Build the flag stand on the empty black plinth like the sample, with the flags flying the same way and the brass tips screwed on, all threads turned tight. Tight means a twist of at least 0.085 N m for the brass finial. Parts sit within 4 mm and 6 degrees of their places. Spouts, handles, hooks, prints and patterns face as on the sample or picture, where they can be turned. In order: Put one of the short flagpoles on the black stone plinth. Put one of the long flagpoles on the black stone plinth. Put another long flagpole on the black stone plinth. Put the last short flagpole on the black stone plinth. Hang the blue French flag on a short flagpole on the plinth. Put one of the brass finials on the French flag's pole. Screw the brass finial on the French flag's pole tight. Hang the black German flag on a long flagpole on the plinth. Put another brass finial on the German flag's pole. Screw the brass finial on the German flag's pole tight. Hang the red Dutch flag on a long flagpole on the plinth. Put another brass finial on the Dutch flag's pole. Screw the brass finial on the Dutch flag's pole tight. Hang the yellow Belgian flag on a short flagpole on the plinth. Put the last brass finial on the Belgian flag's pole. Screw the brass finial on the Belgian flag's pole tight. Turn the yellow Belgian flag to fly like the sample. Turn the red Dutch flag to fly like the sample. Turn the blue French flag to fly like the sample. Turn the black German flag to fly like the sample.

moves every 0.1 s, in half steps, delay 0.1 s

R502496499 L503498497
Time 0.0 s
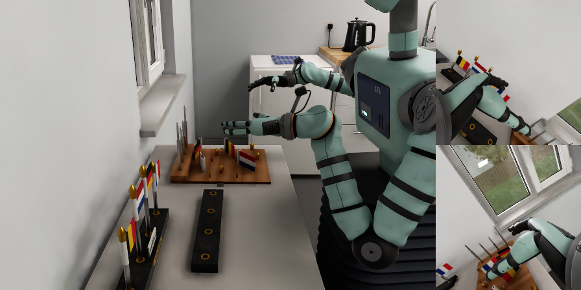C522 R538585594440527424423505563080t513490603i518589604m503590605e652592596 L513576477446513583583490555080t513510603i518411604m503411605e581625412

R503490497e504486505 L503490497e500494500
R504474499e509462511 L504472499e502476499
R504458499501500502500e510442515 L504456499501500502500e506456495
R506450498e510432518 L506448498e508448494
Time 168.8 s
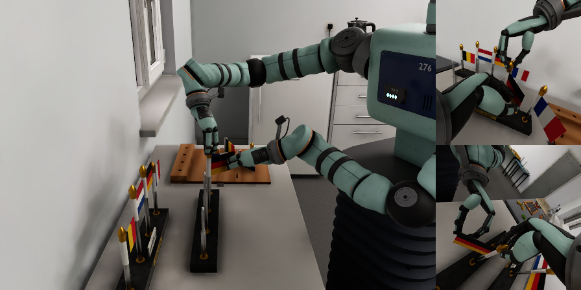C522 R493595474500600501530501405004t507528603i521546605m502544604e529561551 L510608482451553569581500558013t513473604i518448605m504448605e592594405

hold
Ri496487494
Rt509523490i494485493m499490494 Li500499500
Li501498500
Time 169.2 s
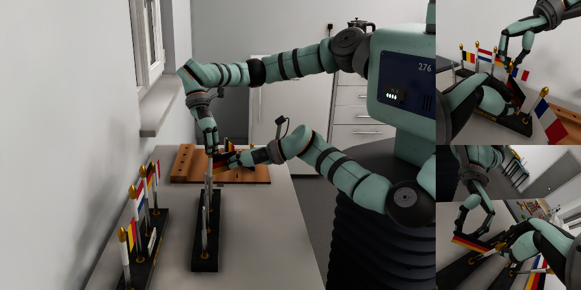C522 R493595475500600500530500405005t512529603i524548605m507544605e529561551 L509608482451553569581500558012t513473604i517450605m504448605e592594405

Li501497500
hold
R504498499500504500500t507523490i492484492 Li500497501
R504498499500514500500
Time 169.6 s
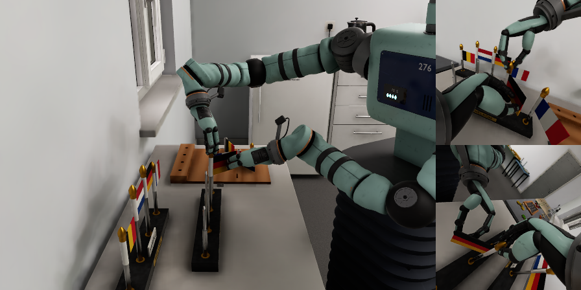C522 R493595474500600500530500405005t512528604i524548605m507544605e529561551 L509608482451553569581500558012t513474605i518449604m504448605e592594405

R502498499500522500500 Li500497501
R503498497500524500500
R504498499500524500500
R504498499500524500500
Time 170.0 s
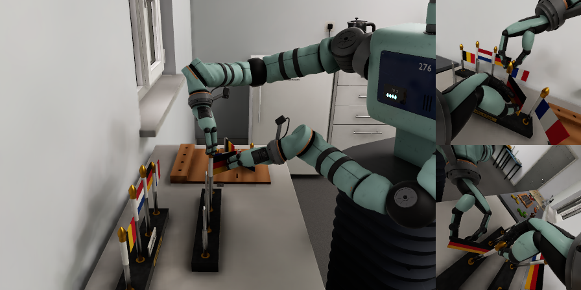C522 R493595474500600500515500401006t512528604i520549605m507543604e530561554 L510608482451553569581500558013t513474605i518448605m504448605e592594405

R503498497500522500500
Rt509524490
Li500499501
R503498500
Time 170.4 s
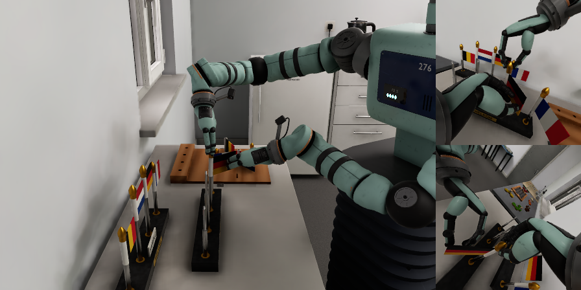C522 R493595474500600500503500400006t511528604i520549605m507543604e531560556 L510607482451553569581500558013t513474605i518447606m504448605e592594405

hold
R503498500500498500500t507515495i498490496m498494497 L506498495
R504496499500492500500t501503499i500498499m500499499 L516496479
R506496500500488500500t500499500i500501500m500501500 L528492461501500502500e517506457
R506496500500488500500t500499500i500501500m501502500 L537484445i500501499e526508444
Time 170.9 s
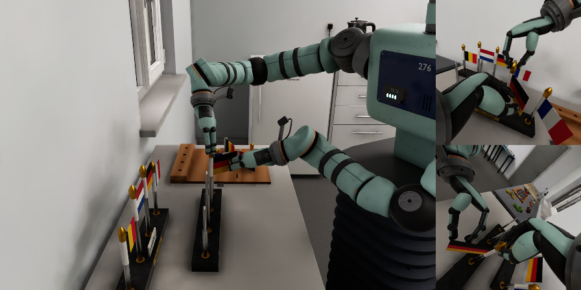C522 R493595475501600500507500400008t511527604i520550605m507544604e531560556 L512607479451553569581500558013t513474604i518447606m504448605e593595403

R506494500500490500500t500498500i499501500m501502500 L544480434504498502500e537512438
R507492502t500498500i499502500m501503500 L547480429505496503500e544512434
Rt500493500i500507500m501511500 L549482428504496505500e548508436
R504494502t501491501i500510500m500519500 L550486426503496503500e554504434
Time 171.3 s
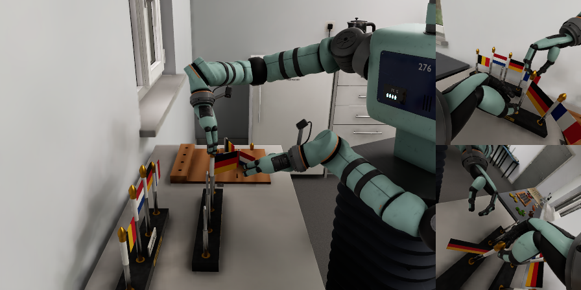C522 R494595475501600500513500401013t511524604i520552606m508547604e531560556 L521604464448550569580500560013t513473604i518448605m504448605e601597389

R504490502t501494500m500515500 L550494426504496502500e560502434
R503472500t501498500m498507500 L549500425505496503500e563498435
R503454503500504500500t501500500i500501500m498500501 L549502425504496505500e568492435
R506444513500512494500 L549506425504498505500e579494444
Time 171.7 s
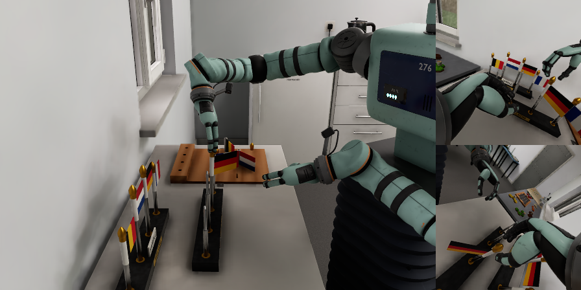C522 R494591476501600500512500401032t512518604i520561606m507563605e530559556 L531603448445547569578500562013t513473604i518448605m504448605e614598375

R512446537501518486500t501506500i500495499m499497500 L549512428505498503500e590500458
R520456574501520473500t500505500i500494500m499495500 L547520429504496502500
R525476604499520464500t500505500m500495500 L543522436503496503500
R527504616499518462500t500501500i501500500m500499500 L533520452503496503500
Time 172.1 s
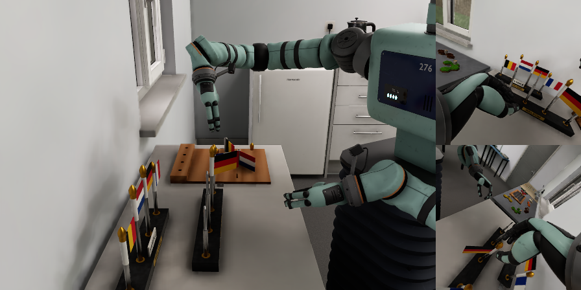C522 R497581487515599500499500400023t513522604i520557605m505559605e533551564 L542607432442544569577500564013t513473604i518448605m504448605e633597364

R528526617499520464500t501509498i500496499m500496499 L521514469
R528540615497524466500t500499500i500499500m500499500 L510506487
R527550613496528467500t500506499i499495499m500496499
R527558610493530470500t499497501i500501500m500500501e564498548 L502498499
